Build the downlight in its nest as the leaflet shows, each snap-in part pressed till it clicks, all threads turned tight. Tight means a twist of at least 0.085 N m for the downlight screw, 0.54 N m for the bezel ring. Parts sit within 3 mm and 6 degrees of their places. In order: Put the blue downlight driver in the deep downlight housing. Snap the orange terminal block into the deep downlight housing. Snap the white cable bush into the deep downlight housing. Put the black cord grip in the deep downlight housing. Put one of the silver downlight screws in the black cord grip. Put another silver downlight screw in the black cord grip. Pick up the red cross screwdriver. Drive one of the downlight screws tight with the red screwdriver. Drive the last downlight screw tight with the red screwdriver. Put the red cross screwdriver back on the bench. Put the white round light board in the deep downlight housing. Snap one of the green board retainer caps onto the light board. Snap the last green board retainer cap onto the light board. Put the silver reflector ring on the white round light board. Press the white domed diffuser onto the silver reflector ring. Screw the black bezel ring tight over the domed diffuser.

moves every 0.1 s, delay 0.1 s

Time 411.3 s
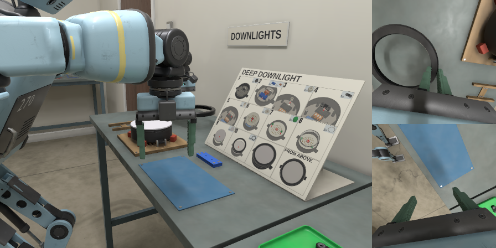C517 R487554382501600500599499515090e432501327 L491564530501600500408501460015e425491564

L467488461500514501500
L466492460500515500500
L465494460500515500500
L465494459499515500500
L465494459499515501500
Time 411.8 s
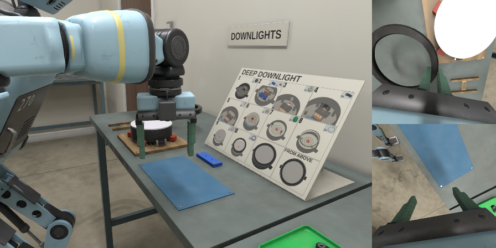C517 R487554382501600500599499515090e432501327 L473558509501600501401501486015e423483563

L465494460500515501500e505488485
L465496460500515500500e506487482
L467498461500514500500
L473503469499512500500
L481508479499508501500
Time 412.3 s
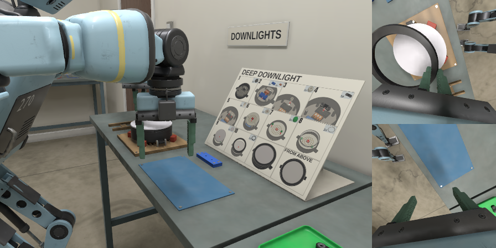C517 R487554382501600500599499515090e432501327 L454556487501600501401501514015e426477555

L490508489500504501500
L498505496500501500500
hold
L500501501
hold
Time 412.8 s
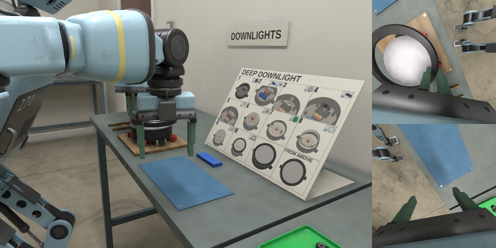C517 R487554382501600500599499515090e432501327 L451559483500600500402500519015e428478551

hold
hold
L496501504
L492502508
L493502506
L498503502
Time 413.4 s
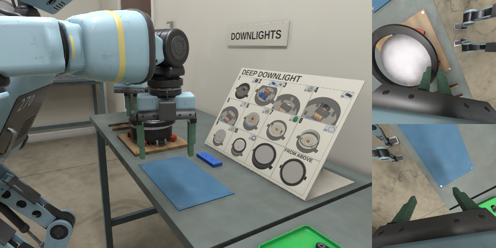C517 R487554382501600500599499515090e432501327 L449560485500600500402500519015e427478553

L500504500
L501505500
L500506500
L500507500
L500507500
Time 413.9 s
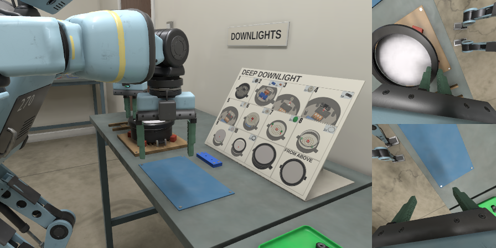C517 R487554382501600500599499515090e432501327 L448562485500600500402500519015e428479553

L500506500
hold
L500501500
hold
hold
L505501512500520500500e498522519
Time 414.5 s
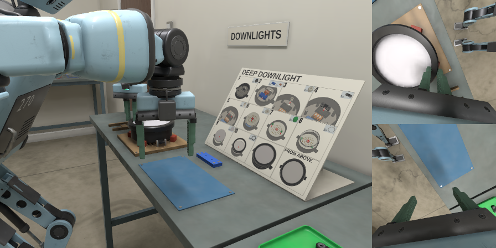C517 R487554382501600500599499515090e432501327 L448564485500600500402500519015e428480553

L510501524500541500500e494534531
L515501527500548500500
L519501523501547500500
L522500519501546499500
L526501515501546499500
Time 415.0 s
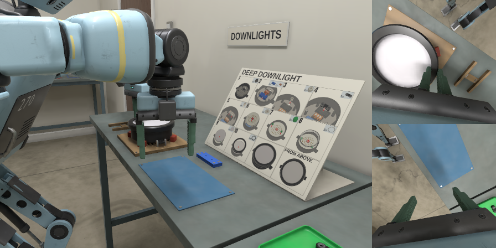C517 R487554382501600500599499515090e432501327 L454564495500600500434500575015e425491564

L528501511501546499500e503506498
L530501505500547499500e506503493
L531501499500549499500
L531501493500551499500
L530501487500552499500
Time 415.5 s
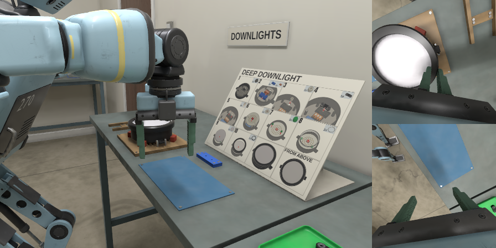C517 R487554382501600500599499515090e432501327 L469565500500600500516500599015e428495562

L528501481500553499500
L523501475500554499500
L519501470500555499500e515504470
L512501465500556499500
L505501463500557499500
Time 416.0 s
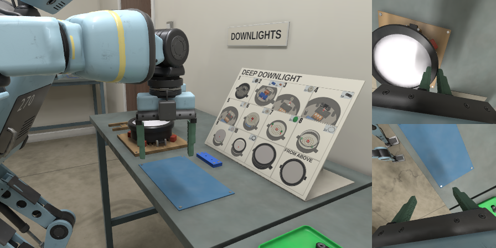C517 R487554382501600500599499515090e432501327 L483565489500600500592500540015e436499549

L497501463500558500500
L489501464500558500500
L482501467500558500500
L475501472500558500500e503500488
L470501479500558500500e501499495
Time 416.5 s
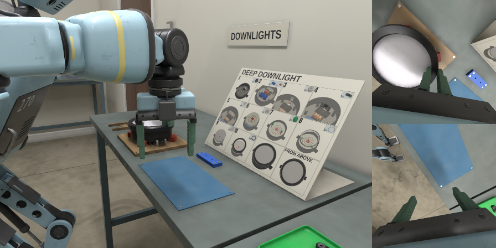C517 R487554382501600500599499515090e432502327 L481565470500600500578500437015e441502535

L469501485500554500500e500501500
L479500493500534500500e500501501
R500500500 L492500498500513500500e500499500
hold
hold
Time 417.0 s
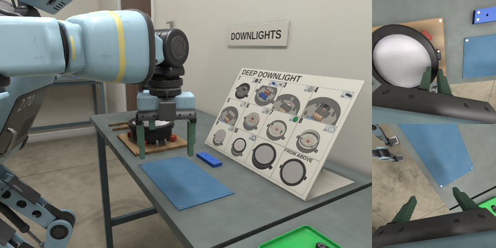C517 R487554382501600500599499515090e432501327 L469565464501600500516500401015e441502534

L500501499500500500513
hold
hold
hold
L500500502
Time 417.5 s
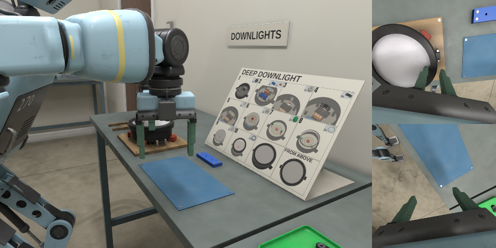C517 R487554381501600500599499515090e432501327 L469565463501600500516500401028e441502534

L499494503500494501500
L497488504500485501500
L494490506500470502500
L491496509501457503500
L490499511501449504500e497493510
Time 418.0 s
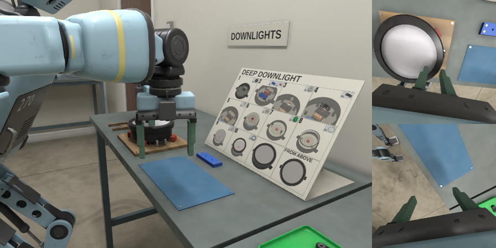C517 R487554382501600500599499515090e432501327 L467561465498600500546501411028e441500536

L489499512501446504500
L488499511501446504500
L489500511502446504500
L489501511502446504500
L490500510501446504500e493493515
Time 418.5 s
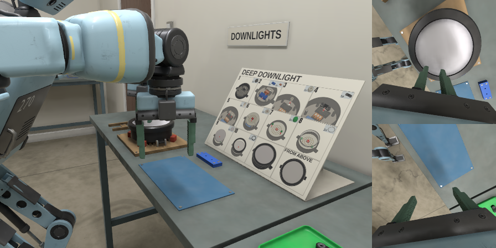C517 R487554382501600500599499515090e432502327 L461561471492600498599508491028e438497543

L490500510501445504500e491489517
L490500510501445503500
L490500510499446502500
L491500510496446501500
L493500510496448500500
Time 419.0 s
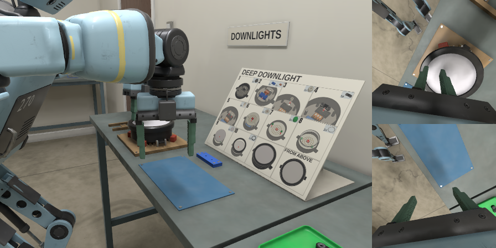C517 R487554382501600500599499515090e432501327 L456561477493599488559514580028e433493552

L493500510496450499500e485483516
L493500509496451499500e485479513
L493499509496452500500e487484511
L494500510496453500500
L494500510497454500500
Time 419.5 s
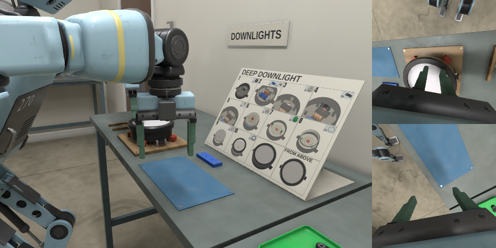C517 R487554382501600500599499515090e432501327 L452561482510598481472521594028e425486562

L494500510497454500500
L494501511497454500500e495490501
L494503511497457500500e497491499
L497507507497469499500
L500511503498481500500
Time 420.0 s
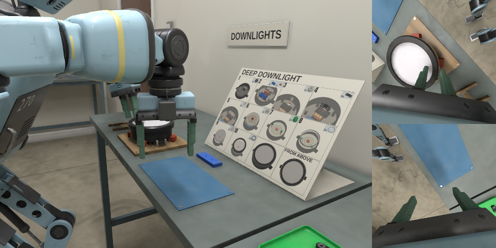C517 R487554382501600500599499515090e432501327 L449562487524597490413526543028e422481563

L501509501
L501504500500498500472
hold
hold
hold
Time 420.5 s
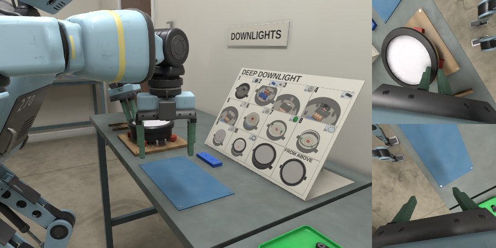C517 R487554382501600500599499515090e432501327 L449565488525596491409526532017e423483563

L500500501500502500500
L505500508500514500500
L509500516500528500500
L512500520500534499500e481507525
L515500518501535499500
